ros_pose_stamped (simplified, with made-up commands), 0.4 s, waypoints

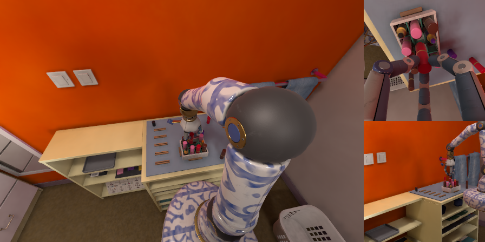R 421 16 1007, 12 -12 -99, 72 -68 17, 18, tips 0 -17 146, 14 8 146, -15 9 146. Base. Camera 19 137 1551, 67 -12 -73, -18 -98 0
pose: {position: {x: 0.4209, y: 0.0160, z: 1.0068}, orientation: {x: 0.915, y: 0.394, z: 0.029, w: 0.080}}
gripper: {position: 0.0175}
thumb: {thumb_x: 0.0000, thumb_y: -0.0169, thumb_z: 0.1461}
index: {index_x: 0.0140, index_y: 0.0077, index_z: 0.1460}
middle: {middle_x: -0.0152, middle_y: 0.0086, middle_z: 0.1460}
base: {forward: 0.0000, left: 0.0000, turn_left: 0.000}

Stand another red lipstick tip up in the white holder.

pose: {position: {x: 0.4210, y: 0.0157, z: 0.9496}, orientation: {x: 0.915, y: 0.395, z: 0.029, w: 0.079}}
gripper: {position: 0.0033}
thumb: {thumb_x: 0.0000, thumb_y: -0.0058, thumb_z: 0.1408}
index: {index_x: -0.0003, index_y: 0.0002, index_z: 0.1377}
middle: {middle_x: -0.0008, middle_y: 0.0009, middle_z: 0.1385}
base: {forward: 0.0000, left: -0.0001, turn_left: 0.000}
